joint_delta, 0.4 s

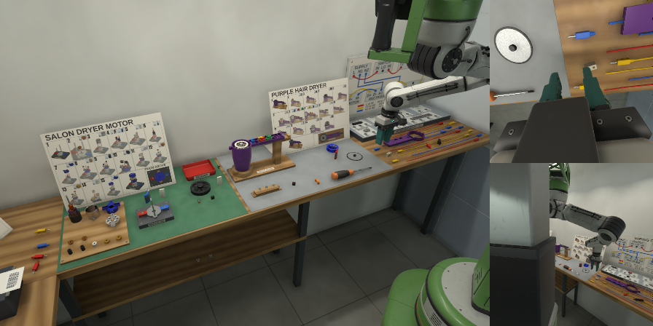R joints 127 79 -132 131 52 -68 48, 446 -312 81, 0 0 -100, -53 -85 0, 36. Torso joints 523. Base. Camera 290 1051 793, 46 -70 -55, -85 -53 -3

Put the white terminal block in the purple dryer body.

R530503480452502544439500 B500500500
